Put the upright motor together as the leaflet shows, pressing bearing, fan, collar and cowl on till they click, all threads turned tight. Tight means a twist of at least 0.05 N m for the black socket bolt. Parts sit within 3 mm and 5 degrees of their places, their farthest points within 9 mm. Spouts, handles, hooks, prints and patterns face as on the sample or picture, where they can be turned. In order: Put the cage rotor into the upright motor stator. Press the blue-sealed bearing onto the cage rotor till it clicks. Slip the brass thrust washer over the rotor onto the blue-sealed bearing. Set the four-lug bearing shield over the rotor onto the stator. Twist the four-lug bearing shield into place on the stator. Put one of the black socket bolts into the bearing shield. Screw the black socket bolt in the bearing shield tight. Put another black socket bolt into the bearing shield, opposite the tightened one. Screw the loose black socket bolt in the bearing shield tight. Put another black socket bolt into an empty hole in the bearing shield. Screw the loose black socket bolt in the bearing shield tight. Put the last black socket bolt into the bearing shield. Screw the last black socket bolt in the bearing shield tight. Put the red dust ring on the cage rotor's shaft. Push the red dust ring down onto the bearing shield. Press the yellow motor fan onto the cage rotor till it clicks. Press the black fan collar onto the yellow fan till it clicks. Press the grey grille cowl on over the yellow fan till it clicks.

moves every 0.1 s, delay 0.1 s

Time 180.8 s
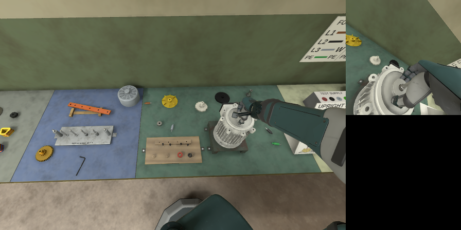C558 R575642337500600500523500597046t515513624i521575625m504575625e557532243 E558558

Rt500493500i500512500m500511500
R500499500t500497500i500507500m500507500
R496493501500499500500
R491487502500498500500t500501500
R484488507500496500500
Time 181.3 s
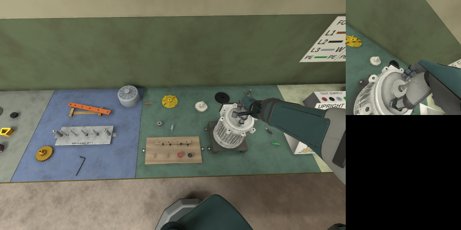C558 R574640337500600500522500597063t515507624i521586625m504585625e557531242 E558558

R478495515500495500500
R484500525500496500500
R496501532500498500500
R503500536
R505500536
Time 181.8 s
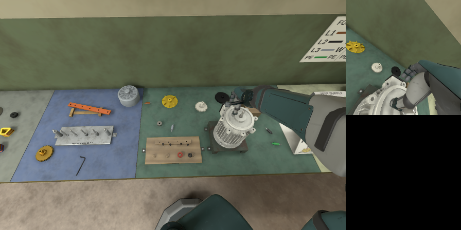C558 R569638349500600500516500599062t515508624i521586625m504585625e555534247 E558558

R505502535
R505505533
R504512523
R502518510
R502516502
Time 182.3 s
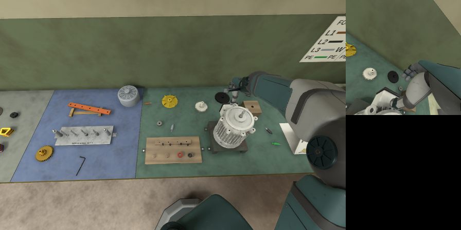C558 R571641364500600499516501599062t515508624i521586625m504585625e557542260 E558558

R503509500
R505505500500501500500
R506502501
R508500502500501500500
R508499501500502500500
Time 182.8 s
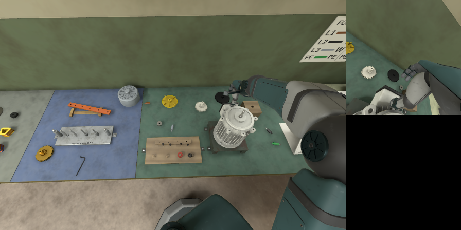C558 R573645365500600500517500598062t515508624i521586625m504585625e558545263 E558558

R509499501
R509500500500501500500t499501500
R509500500500501500500
R508500500500501500500
R508500500500501500500t498501500
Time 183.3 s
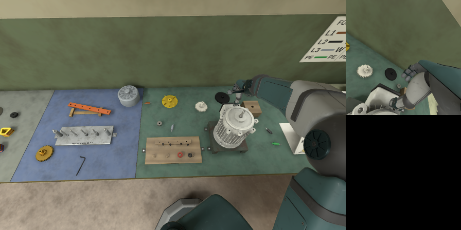C558 R578645366500600500520500598063t516508624i521586625m504585625e560545264 E558558

R508500499501502500500
R509500499
R509500499500501500500
R508500498499501500500
R508500498500501500500t497501500
